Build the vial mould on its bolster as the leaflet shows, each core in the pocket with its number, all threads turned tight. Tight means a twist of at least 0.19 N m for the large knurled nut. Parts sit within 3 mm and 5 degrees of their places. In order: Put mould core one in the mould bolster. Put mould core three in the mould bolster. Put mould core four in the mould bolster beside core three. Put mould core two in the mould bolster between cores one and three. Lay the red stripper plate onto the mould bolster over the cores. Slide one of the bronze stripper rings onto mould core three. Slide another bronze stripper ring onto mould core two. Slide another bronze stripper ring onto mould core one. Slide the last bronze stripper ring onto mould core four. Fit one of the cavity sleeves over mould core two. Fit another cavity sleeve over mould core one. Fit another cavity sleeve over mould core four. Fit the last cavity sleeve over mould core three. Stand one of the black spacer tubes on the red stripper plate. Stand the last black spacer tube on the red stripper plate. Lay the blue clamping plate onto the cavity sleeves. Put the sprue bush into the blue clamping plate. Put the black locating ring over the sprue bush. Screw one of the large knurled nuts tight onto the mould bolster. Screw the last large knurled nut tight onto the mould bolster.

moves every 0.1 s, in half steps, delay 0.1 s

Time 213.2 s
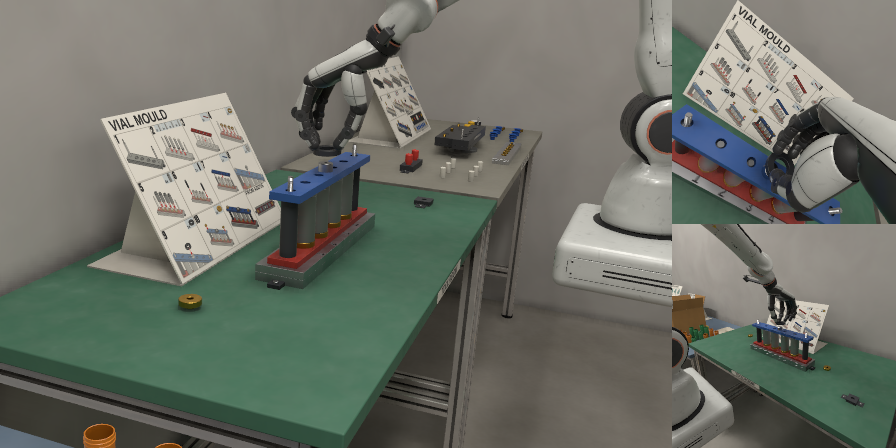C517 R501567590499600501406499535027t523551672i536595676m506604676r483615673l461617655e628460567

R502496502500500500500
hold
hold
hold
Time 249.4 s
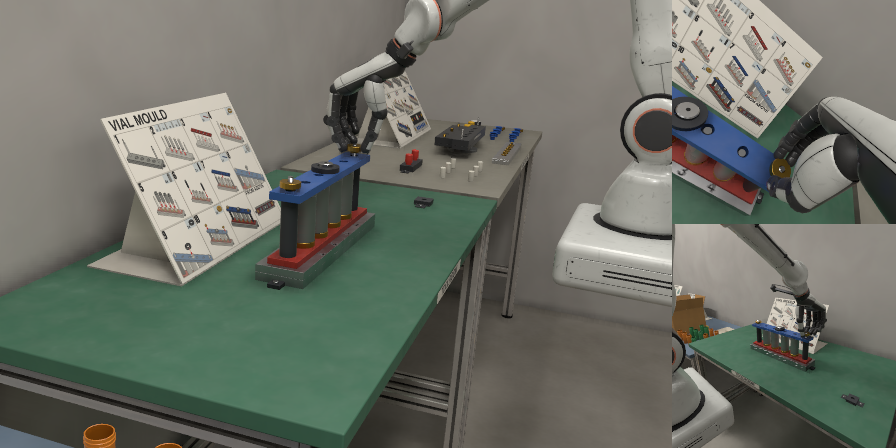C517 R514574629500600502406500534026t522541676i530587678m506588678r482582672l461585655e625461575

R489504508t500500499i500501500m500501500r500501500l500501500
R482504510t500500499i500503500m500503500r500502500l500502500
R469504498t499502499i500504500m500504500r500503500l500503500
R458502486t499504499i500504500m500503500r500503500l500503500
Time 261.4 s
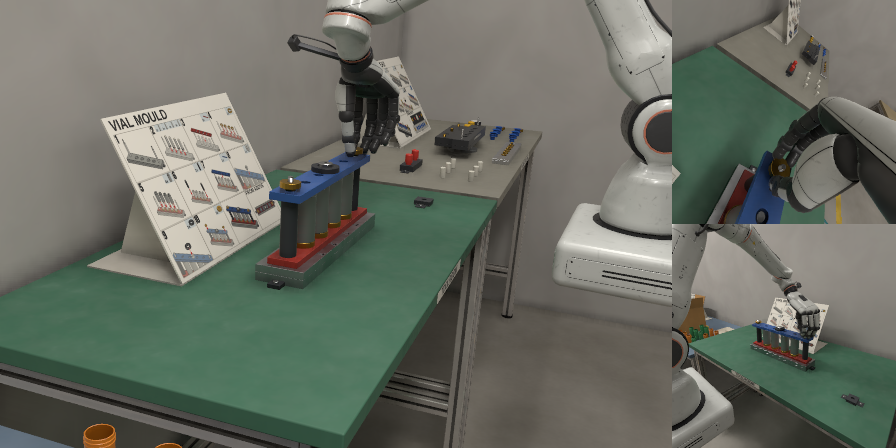C517 R514575630498600501542499591024t518542676i531587678m506588678r482581673l461583655e600471575

R506498499498526498500
R506498499498518498500
R506498499498514500500
R508498498498514500500t511535487
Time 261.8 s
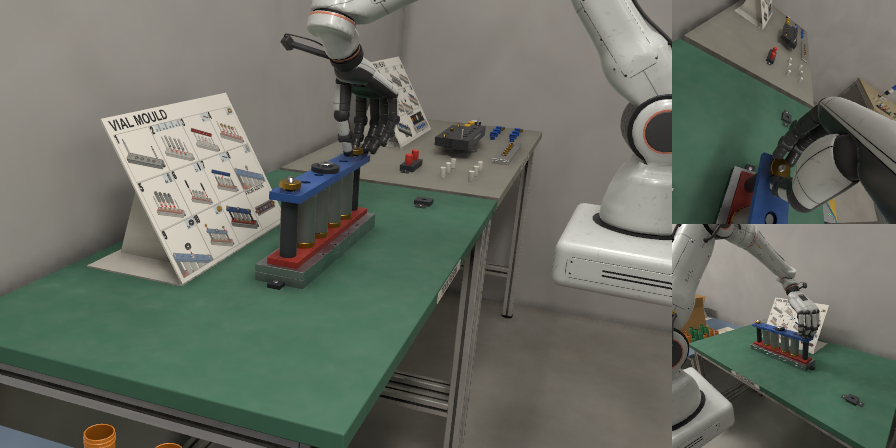C517 R514575630499600502557499582024t518542676i531587678m506588679r482581673l461583655e594475576

R508498498498514498500
R502498500500498500500
Rt513535487
hold
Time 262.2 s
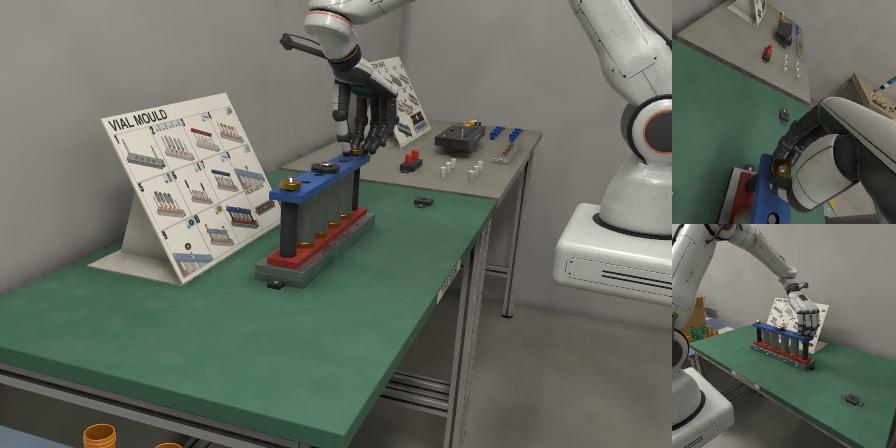C517 R514575630499600502558499581024t519543676i531587678m506588679r482581673l461583655e593475577

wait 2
Rt509529491i498482494m501488495
Rt504513497i499492498m500495498
Rt499500500i500501500m500501500
Rt500499500m500501500r500501500l500501500
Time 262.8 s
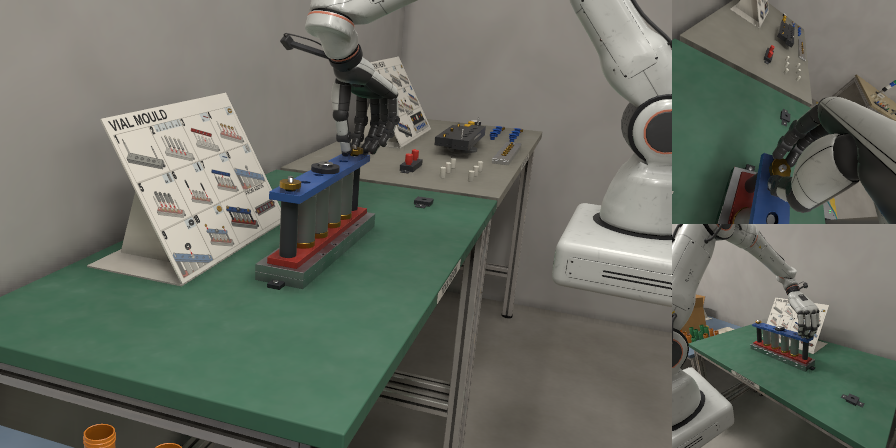C517 R514575630499600502558499581025t521542676i531587679m505589679r482581673l461583655e593475576

Rt500499500i500502500m500502500r500503500l500503500
Rt501499500i500502500m500502500r500504500l500503500
Rt501496500i499504500m500505500r500505500l500505500
Rt501491499i499511499m500509499r500512500l499515500
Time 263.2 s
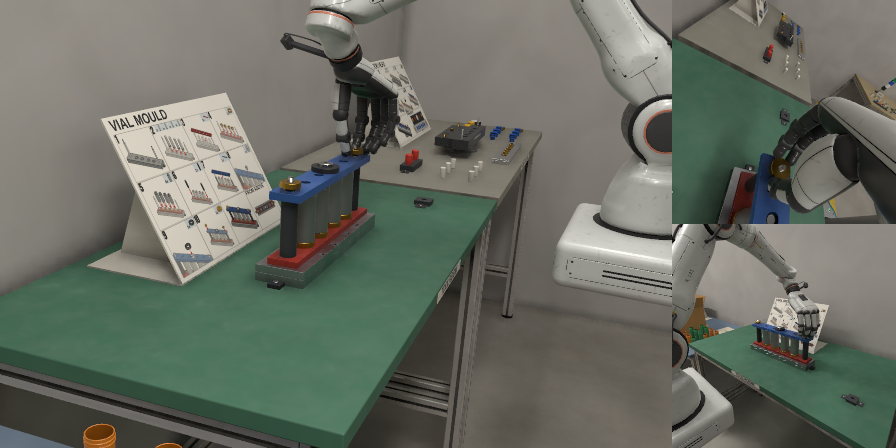C517 R514575630499600502559499581031t521539676i531591679m505592679r482585673l461586655e593475577

Rt500490500i499512499m500510499r500512500l499517500
Rt500495500i499508499r500513500l501514500
Ri499502500r500508500l501506500
hold
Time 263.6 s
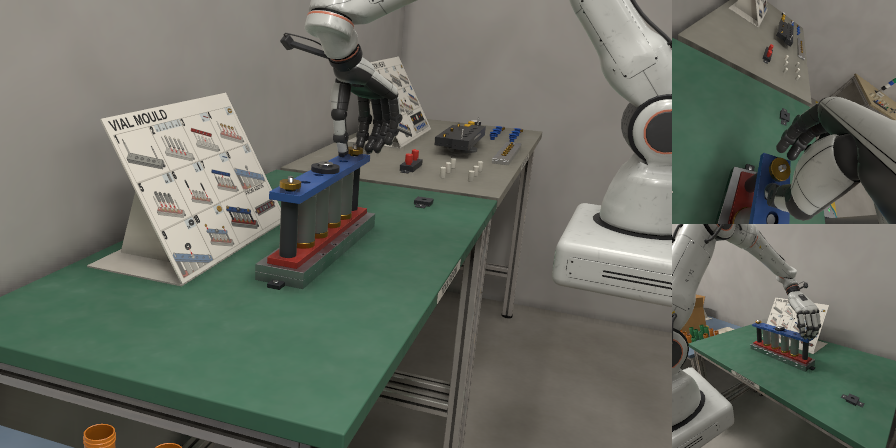C517 R514575630499600502559499581051t521530676i530603678m505602678r482600673l461605655e593475577

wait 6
R502496502
hold
hold
R504484499
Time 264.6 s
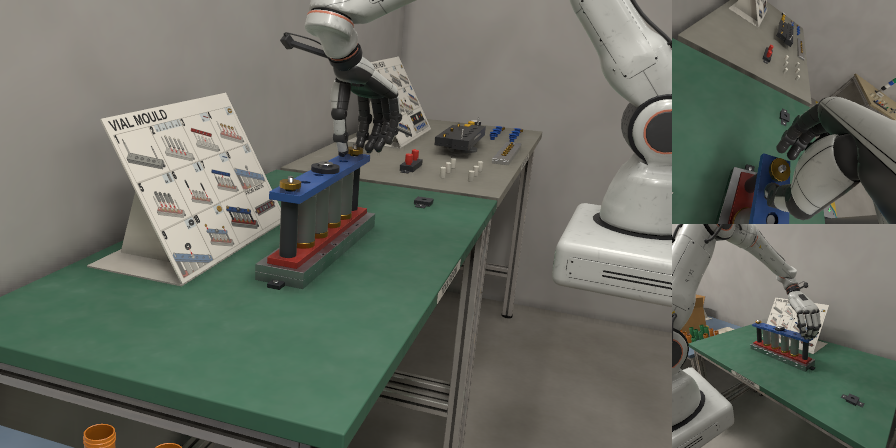C517 R514575630499600502559499581051t521530676i530602678m505603678r482602673l461605655e593475577

R504466499
R509442496
R521430492
R540430486
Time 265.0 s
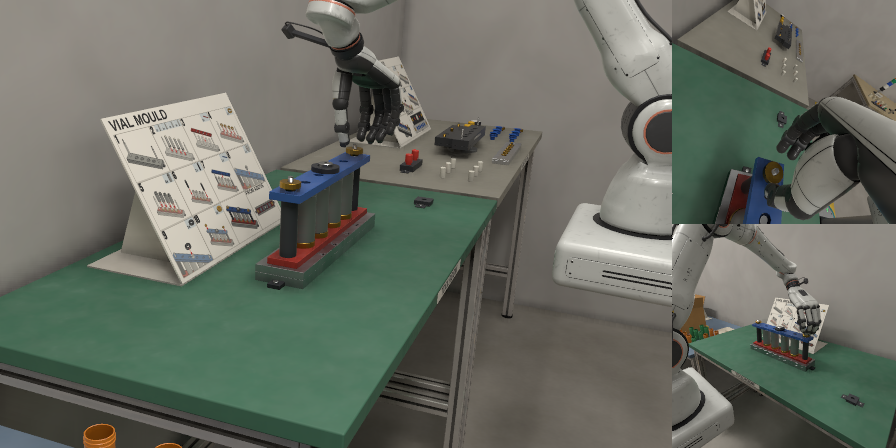C517 R514568630498600502559500581051t521530676i530602678m505603678r482602673l461605655e596473576

R555440481
R557452480
R550462484
R538472488
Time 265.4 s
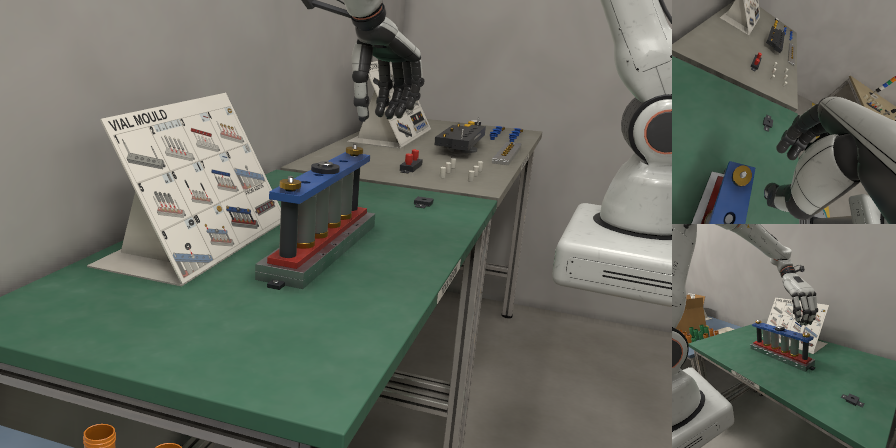C517 R524555626498600502559500581051t521530676i530602678m505603678r482602673l461605655e608467573

R527480493
R517490494
hold
hold
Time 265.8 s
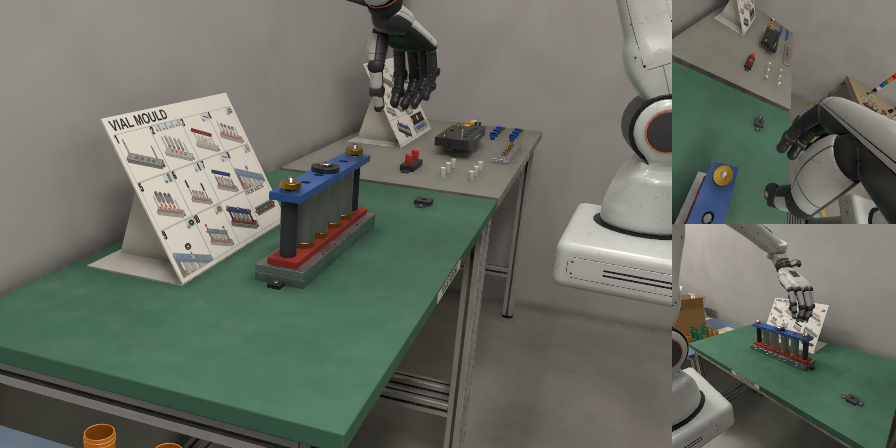C517 R530550624498600502559500581051t521530676i530602678m505603678r482602673l461605655e615464571

hold
hold
R502498502
hold
R503498504
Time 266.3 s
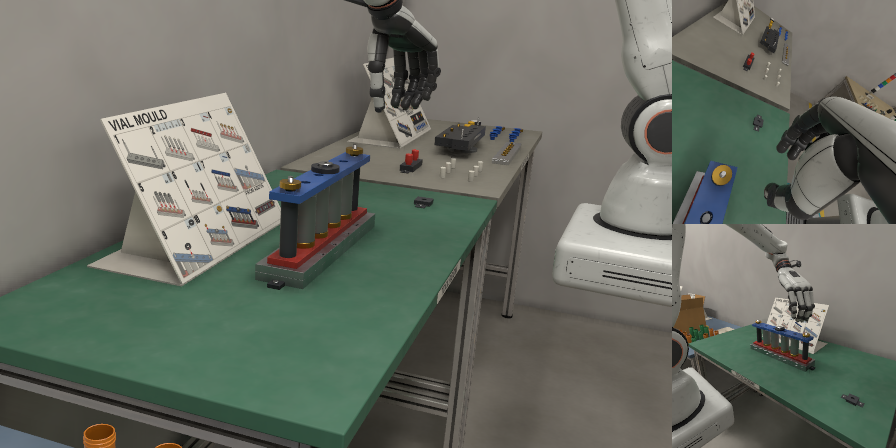C517 R530550624499600502559499581051t521530676i530602678m505603678r482602673l461605655e614464571

hold
hold
R502498500
hold
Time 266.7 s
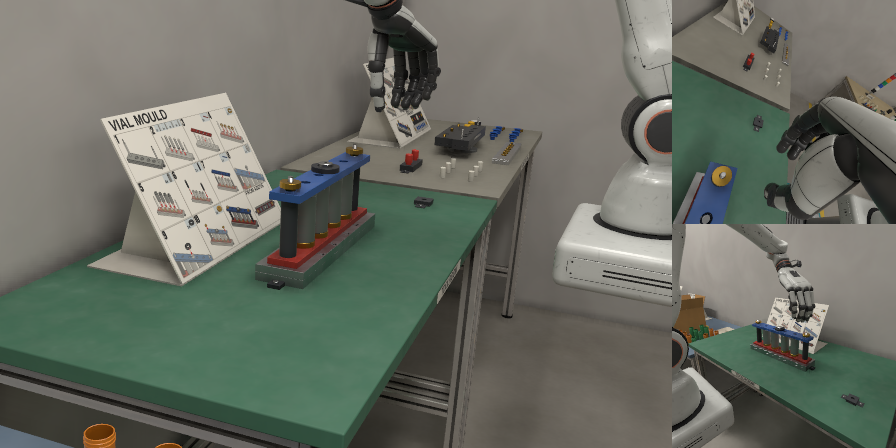C517 R530550624499600502559500581051t521530676i530602678m505603678r482602673l461605655e614464571

hold
hold
hold
hold
